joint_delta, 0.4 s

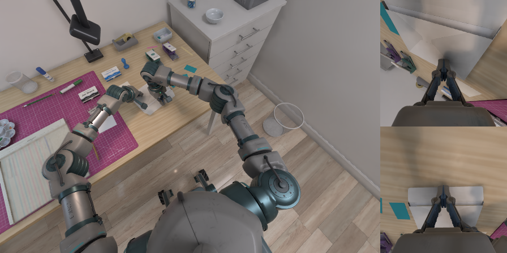R joints 92 15 -79 62 -101 97 -152, 630 -92 26, -6 -3 -100, -30 95 -1, 0. L joints 94 15 -92 62 77 -48 72, 737 -2 24, 46 -37 -80, -23 83 -51, 0. Torso joints 203. Base. Camera 163 -26 737, 35 -18 -92, -45 -89 0

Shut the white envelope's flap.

R484544502586499494540501 L498498499496502499498500 B500500500
